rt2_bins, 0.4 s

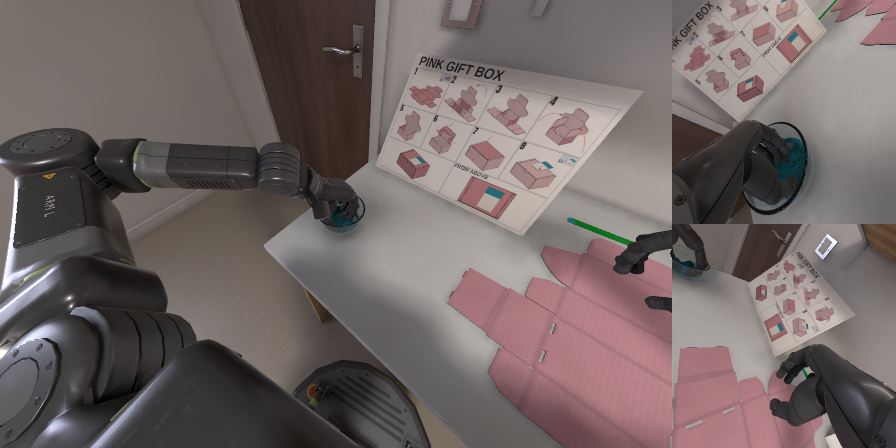R 429 -239 954, 7 4 -100, 86 50 8, 30, tips 15 24 125, 24 69 125, 6 69 126, -10 40 66, -21 39 60. L 438 228 829, -1 0 -100, -89 45 0, 34, tips 15 -23 124, 21 -71 125, 4 -72 125, -12 -72 122, -27 -74 109. Base. Head 29 44. Camera 140 40 1263, 51 35 -79, 48 -87 -8

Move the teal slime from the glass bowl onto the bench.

0 128 128 128 128 128 128 176 128 128 128 128 128 128 128 128 128 128 128 128 128 128 128 128 128 121 128 128 128 165 128 128 128 128 128 128 128 128 128 128 128 128 128 128 128 128 128 128 128 128
